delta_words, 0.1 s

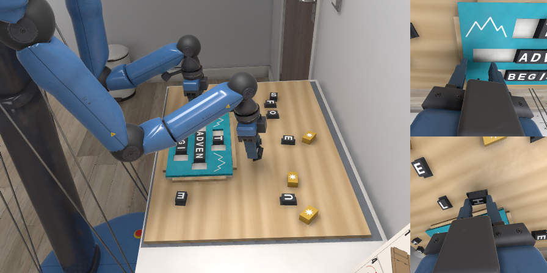R 97 731 900, 15 99 8, -25 11 -96, 33. L -71 742 1152, 4 100 -2, -19 -1 -98, 49. Base. Camera 1590, -3 60 80, 100 6 0

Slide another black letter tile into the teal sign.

R left 31 away 25 tipaway 7 cw 22 tipleft 4 close 9 L left 2 away 64 tipaway 2 ccw 24 tipright 1 open 1 B500500500
